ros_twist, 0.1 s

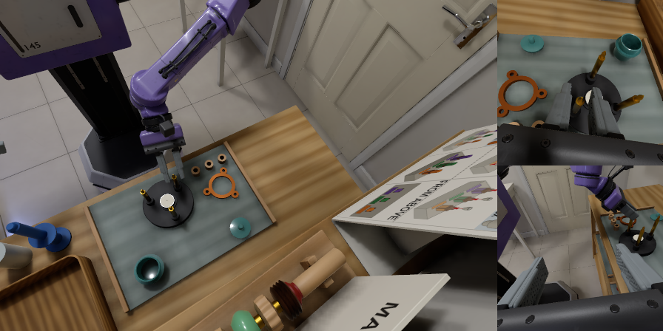R 352 -170 263, 1 92 -40, 100 1 5, 94. L 551 113 135, 74 -12 -66, -16 -99 0, 26. Camera 822 87 781, -29 29 -91, 49 86 12

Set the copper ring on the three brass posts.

right_twist: {linear: {x: 0.000, y: 0.000, z: 0.000}, angular: {x: 0.00, y: 0.00, z: 0.00}}
right_gripper: {position: 0.094}
left_twist: {linear: {x: 0.067, y: 0.189, z: 0.048}, angular: {x: 0.05, y: -0.08, z: 0.64}}
left_gripper: {position: 0.066}
